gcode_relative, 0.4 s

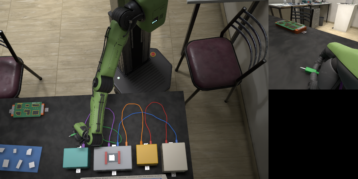R 266 -695 -4, -14 -49 -86, -97 25 2, 0, tips 18 36 105, 19 55 107, 6 44 70, -10 40 62. Base. Camera 742 -588 1471, -31 21 -93, 60 80 -2

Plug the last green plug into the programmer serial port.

G91 G1 X0.2 Y-0.4 Z4.8
M100 (middle) 0.1 0.1 -4.2
M100 (ring) 0.0 1.3 -3.8
